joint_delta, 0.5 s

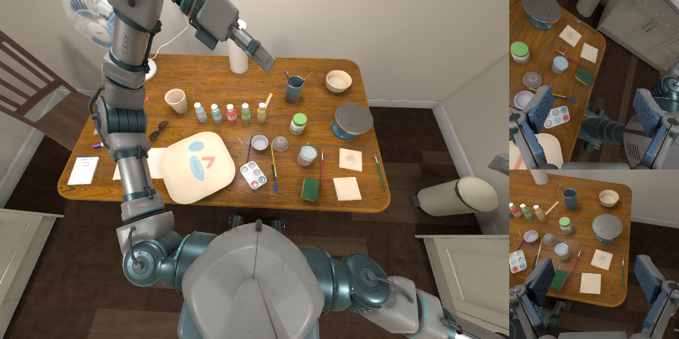R joints 75 112 -4 117 -57 84 10, 292 -417 531, 81 18 -56, 26 -96 7, 93. L joints 112 26 -47 82 -59 93 17, 453 24 534, -3 -77 -64, -84 -32 43, 93. Torso joints 254. Base. Camera 120 3 780, 36 5 -93, 12 -99 0

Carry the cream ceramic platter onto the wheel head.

R593457316590538439489492 L413647522687506434610493 B500500500
